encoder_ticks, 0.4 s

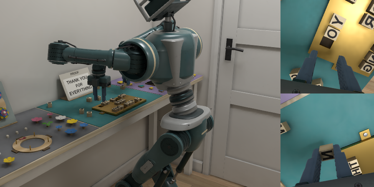R joints 105 45 -116 116 -86 73 -11, 402 -177 75, -1 -1 -100, -98 19 0, 23. L joints 97 35 -108 121 -92 75 6, 359 104 61, 0 -1 -100, -98 -20 0, 36. Torso joints 348. Base. Camera -713 1284 609, 54 -78 -31, -82 -57 0
3247,2555,734,3364,1068,2876,1923,23,3154,2449,819,3421,1002,2897,2121,36,348,0,0,2048

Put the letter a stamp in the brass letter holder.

3204,2357,784,3340,1069,2866,2011,13,3160,2619,790,3501,966,2906,2293,36,349,0,0,2048
